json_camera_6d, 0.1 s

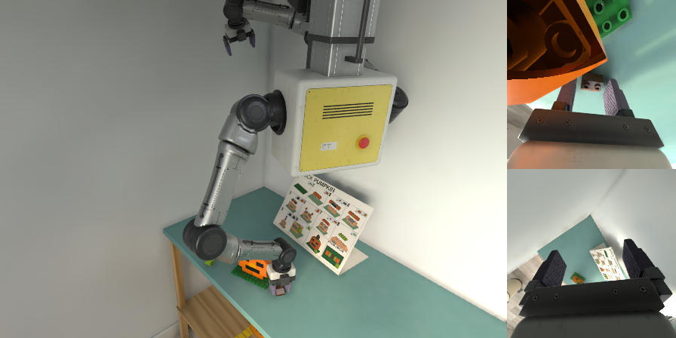R -53 -504 1336, 10 53 84, 92 -37 13, 94. L 97 440 1200, -2 89 45, 96 -10 25, 46. Base. Camera 947, 2 -90 -44
{"right": {"position": [-0.053, -0.504, 1.336], "rotation": [-0.382, -0.758, 0.529, 0.918, -0.375, 0.127], "gripper": 0.094}, "left": {"position": [0.097, 0.440, 1.200], "rotation": [-0.267, -0.435, 0.860, 0.963, -0.099, 0.249], "gripper": 0.046}, "base": [0.000, 0.000, 0.000]}

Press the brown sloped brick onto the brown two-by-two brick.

{"right": {"position": [-0.054, -0.504, 1.336], "rotation": [-0.382, -0.758, 0.529, 0.918, -0.374, 0.127], "gripper": 0.094}, "left": {"position": [0.097, 0.446, 1.203], "rotation": [-0.267, -0.434, 0.861, 0.964, -0.100, 0.248], "gripper": 0.046}, "base": [0.000, 0.000, 0.000]}
